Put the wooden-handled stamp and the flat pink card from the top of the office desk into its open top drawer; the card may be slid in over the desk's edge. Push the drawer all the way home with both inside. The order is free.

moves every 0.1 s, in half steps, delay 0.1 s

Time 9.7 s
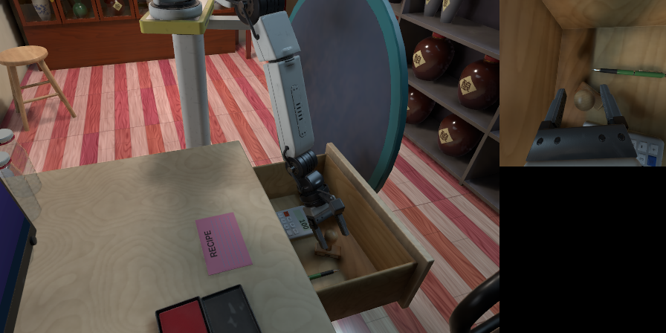C539 R554655376542577453415516450052

R481396493498498501460
R476398487495498503460
R472398482495496503500
R464402478495496503500
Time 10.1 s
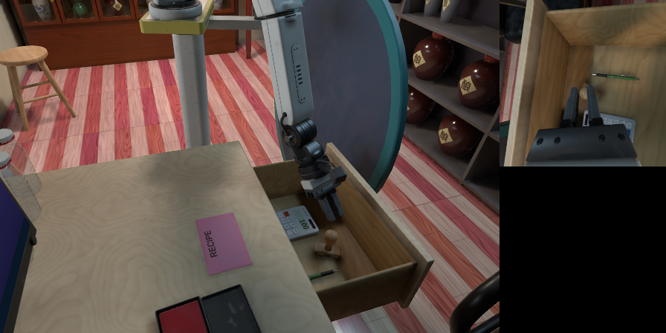C539 R550634375542577452415515449008

R450414470495496503500
R433428463495494503500
R420446460495494503500
R410466457493496504500
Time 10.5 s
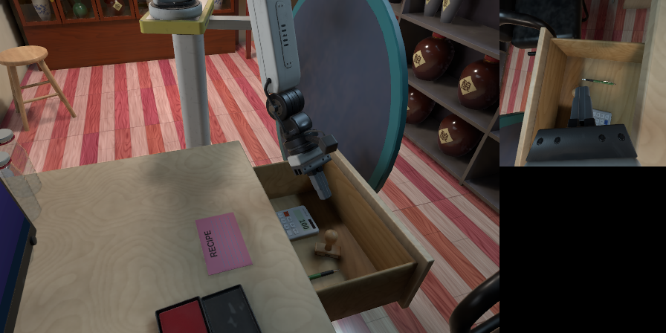C539 R540615369543576451417511445000

R405484454493496504500
R403494453493494504500
R401498453495494503500
R401500453495496503500
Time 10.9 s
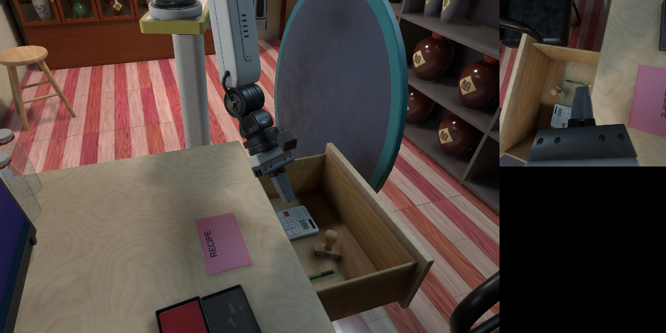C539 R520610360542575448419506442000

R402502455495496503500
R402504455495496503500
R402508455495496503500
R408516457495498503500
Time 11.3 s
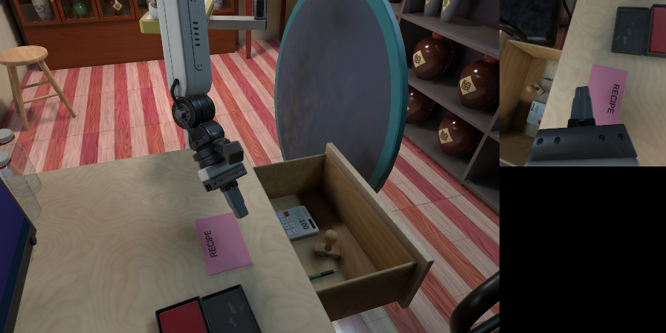C539 R498610350543573447421502439000

R424530465
R443542474
R463542484
R480532490
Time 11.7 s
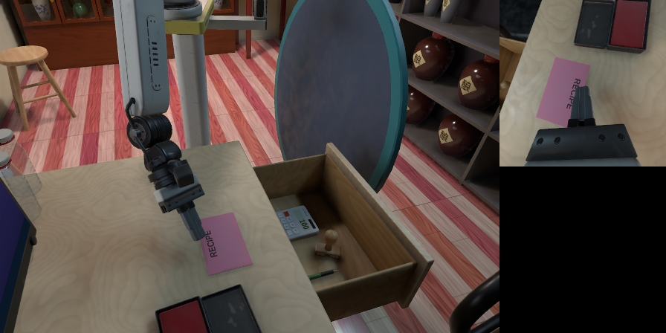C539 R482616342543573446422500438000

R493518496
hold
hold
hold
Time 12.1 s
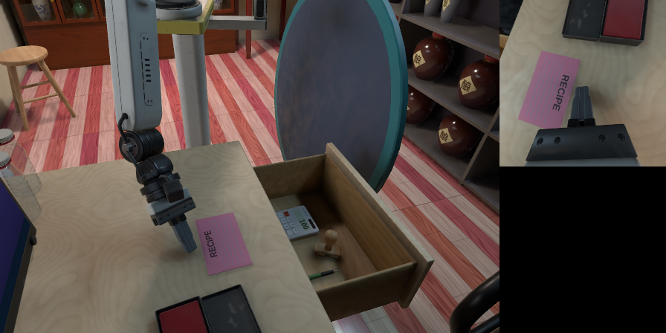C539 R479621341542573446421500438000

R500502500
R500508500
R500512500
R500512500
R500500500
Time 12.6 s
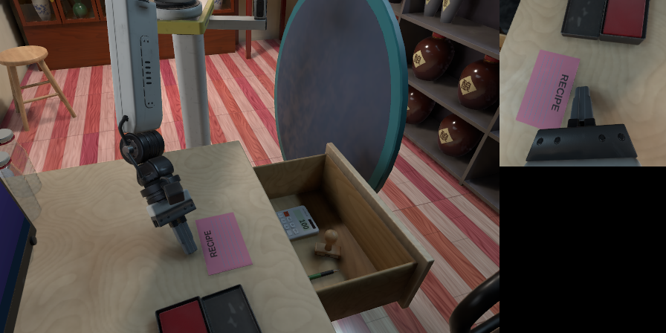C539 R479622341542573446421500438000

hold
hold
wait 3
R502500501
R514500504
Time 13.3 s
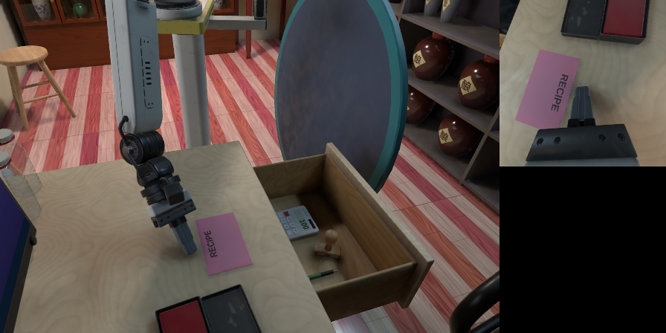C539 R479622341542573446421500438000

R527500509
R540500513
R551500518
R557500519
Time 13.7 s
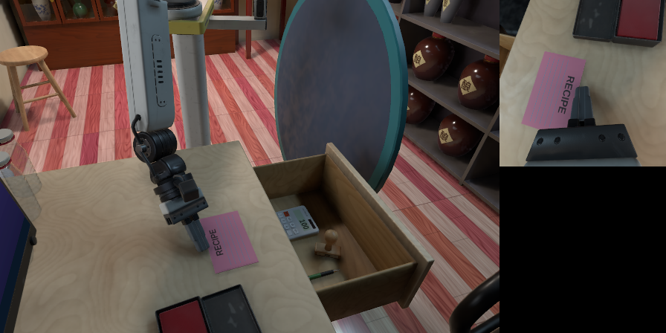C539 R485622343542573446421500438000

R559500520
R559500520
R559500520
R559500520
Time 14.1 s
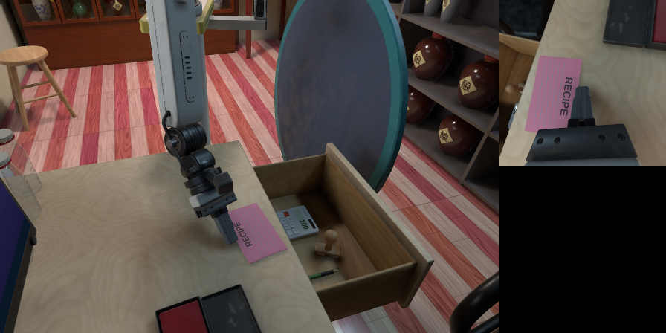C539 R498622347542573446421500438000

R559500520
R557500519
R553500518
R545500516
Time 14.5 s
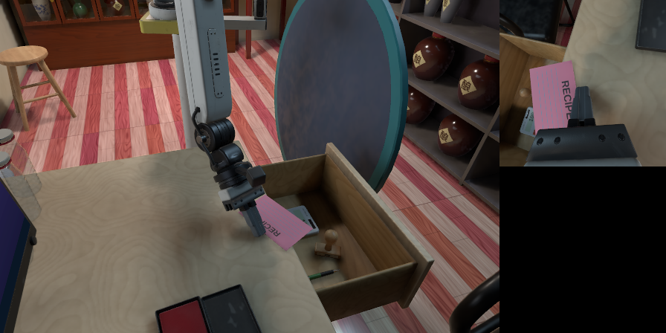C539 R510622351542573446421500438000

R536500512
R521500506
hold
hold
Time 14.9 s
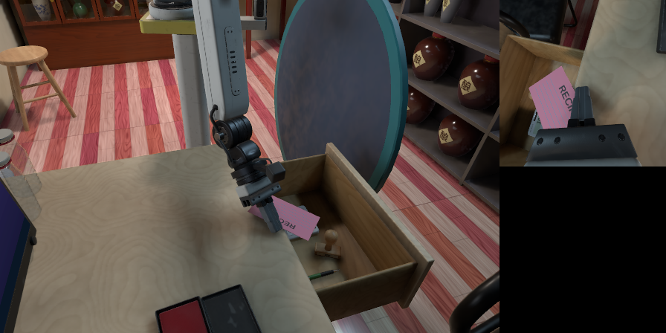C539 R517622354542573446421500438000

hold
hold
hold
hold
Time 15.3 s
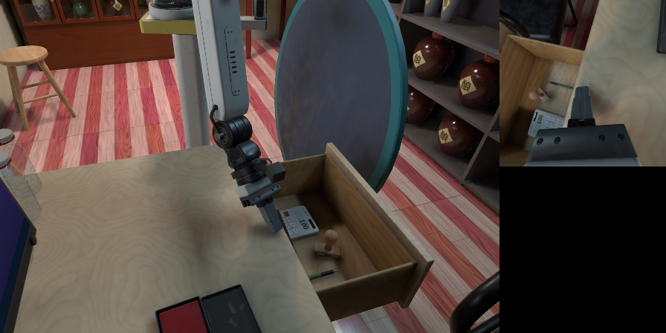C539 R517622354542573446421500438000

hold
hold
hold
hold
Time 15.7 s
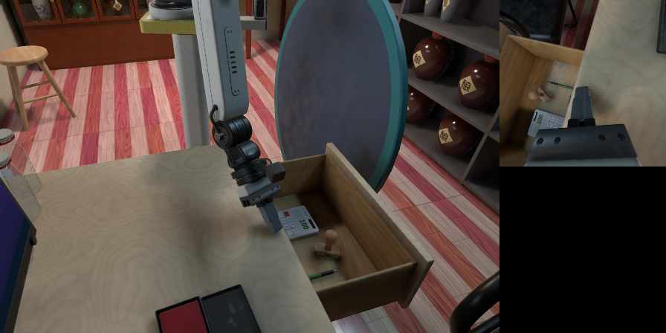C539 R517622354542573446421500438000

hold
hold
hold
hold
